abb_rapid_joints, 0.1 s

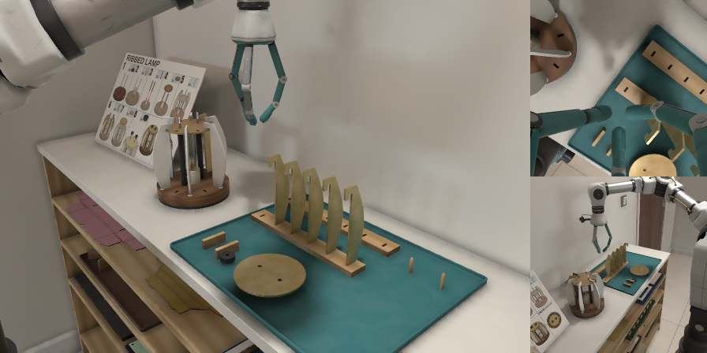R joints 118 25 -109 81 -66 86 -49, 567 -38 226, 1 1 -100, 17 -98 -1, 17, tips 0 -15 200, 13 7 200, -13 7 200. Torso joints 341. Base. Camera 59 -778 478, 54 75 -39, 81 -58 -1
MoveAbsJ [118.3,25.1,-109.2,80.6,-66.1,85.9,-49.1], vmax, fine, tool0;
g_MoveTo 16.7;
Set_thumb [0.0,-14.9,199.6];
Set_index [12.6,7.4,199.6];
Set_middle [-12.8,7.4,199.6];
Set_torso [341.0];
Set_base [0.0,0.0,0.0];

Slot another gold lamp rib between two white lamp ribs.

MoveAbsJ [118.5,32.2,-110.5,84.2,-68.0,86.3,-48.2], vmax, fine, tool0;
g_MoveTo 16.8;
Set_thumb [0.0,-15.7,199.6];
Set_index [12.1,8.1,199.6];
Set_middle [-12.2,7.8,199.6];
Set_base [0.0,-0.1,0.0];
